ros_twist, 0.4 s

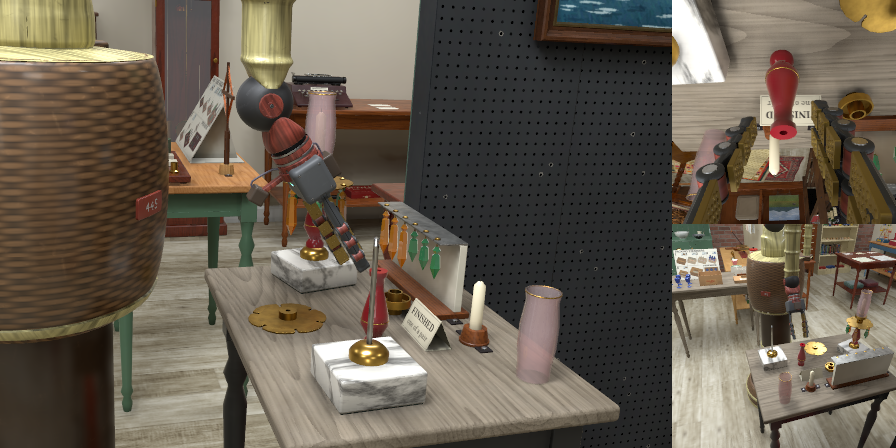R 409 264 161, 44 31 -84, -57 82 0, 50. Base. Camera 683 -865 524, -25 93 -26, 96 27 6

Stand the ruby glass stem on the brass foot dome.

twist: {linear: {x: 0.071, y: 0.052, z: -0.055}, angular: {x: 0.00, y: 0.00, z: 0.00}}
gripper: {position: 0.030}
cmd_vel: {linear: {x: 0.000, y: 0.000}, angular: {z: 0.000}}
